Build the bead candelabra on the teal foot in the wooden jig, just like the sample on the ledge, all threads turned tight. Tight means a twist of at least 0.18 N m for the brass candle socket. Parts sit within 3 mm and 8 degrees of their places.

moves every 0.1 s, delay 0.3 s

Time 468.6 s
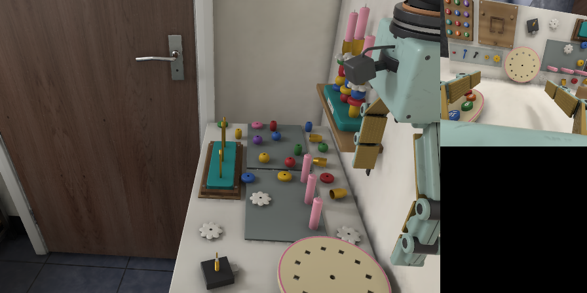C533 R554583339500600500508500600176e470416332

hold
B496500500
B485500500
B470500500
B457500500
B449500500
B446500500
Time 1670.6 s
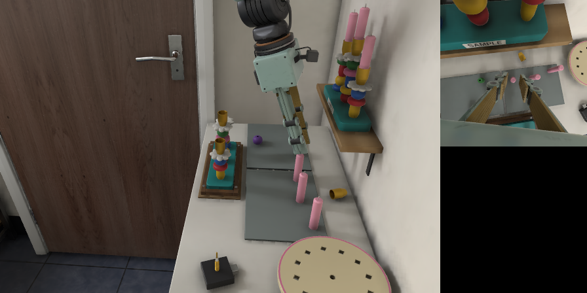C533 R549616436532594488466500406036e449457399

R500522499
R499509500
R500505500
hold
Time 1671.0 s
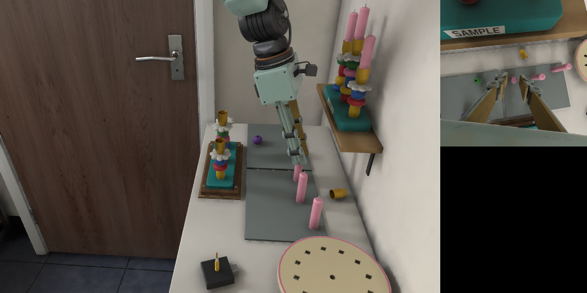C533 R550627436532594488466500406036e453464401

R500499500500500500478
hold
hold
hold
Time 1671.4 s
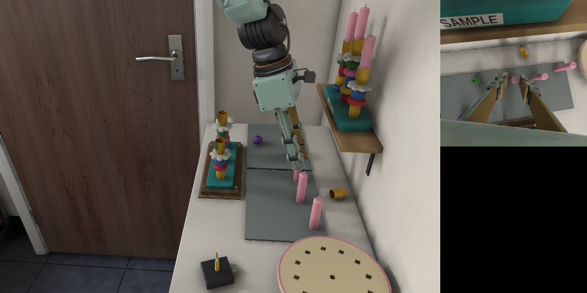C533 R550628436532594488466500406036e453464401

hold
hold
R500500500500500500493
R500500500500500500504
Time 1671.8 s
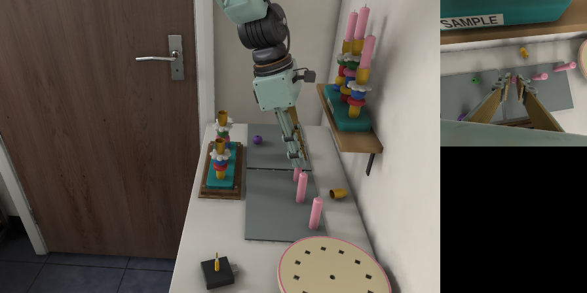C533 R550628436532594488466500406018e453464401

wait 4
R500491500
R500484500
R500490500
R501504500
R501512500
R500510500
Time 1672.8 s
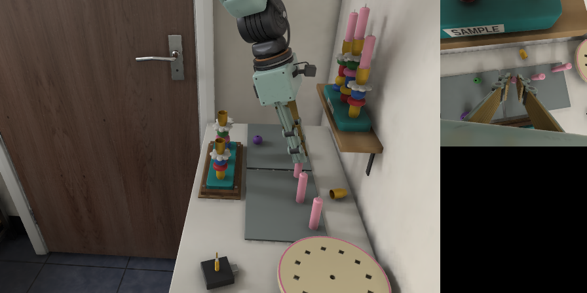C533 R550624436532594488466500406018e452461400

R500507500
hold
hold
hold
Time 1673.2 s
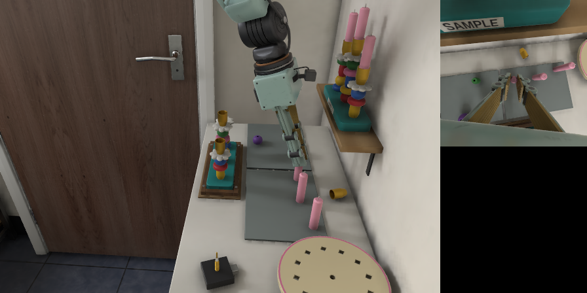C533 R550628436532594488466500406018e453464401

R500500500500500500511
hold
hold
hold
hold
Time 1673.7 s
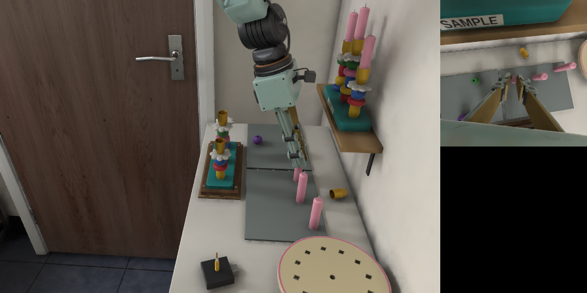C533 R550628436532594488467500406023e453464401

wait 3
R500483500
R499467500500500500506
R499466500
R500481500
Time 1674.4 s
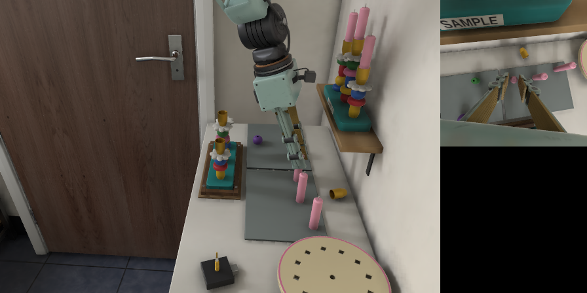C533 R550626436532594488467500406030e452463401

R500494500
hold
hold
hold
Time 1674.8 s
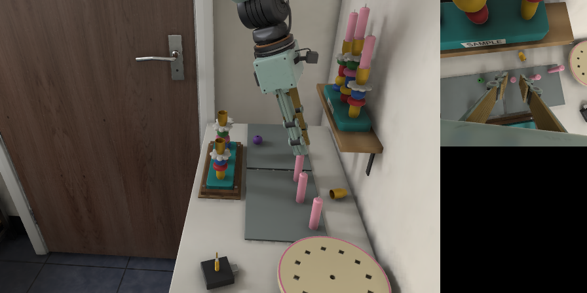C533 R549616436532594489466500406036e449457399

hold
hold
R500515500
R500530499
R501533500
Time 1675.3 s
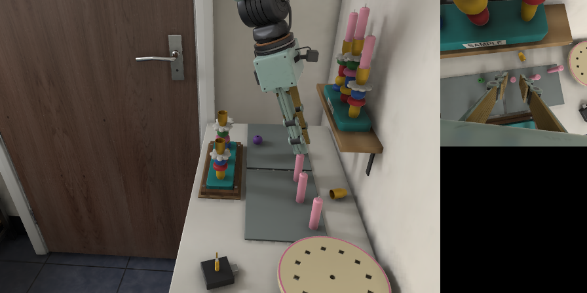C533 R549616436532594488466500406036e449457399

R500522500
R500509500
hold
hold
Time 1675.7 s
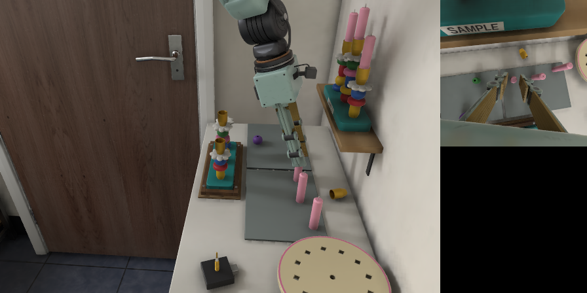C533 R550627436532594488466499406036e453464401

R500500500501500500478
hold
hold
hold
